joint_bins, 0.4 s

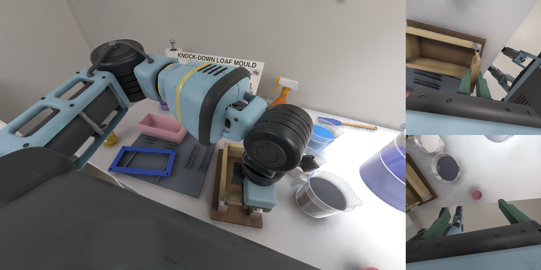R joints 20 122 17 126 129 -87 39, 298 -355 312, 0 0 -100, 0 -100 0, 110. L joints 114 10 -91 119 98 -86 29, 289 -24 157, 1 0 -100, -98 -18 -1, 13. Torso joints 487. Base. Head 20 47. Camera 128 26 510, 64 24 -73, 34 -94 0

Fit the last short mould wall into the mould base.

129 127 127 128 127 127 128 255 126 125 126 127 125 129 130 0 128 128 128 128 128 128
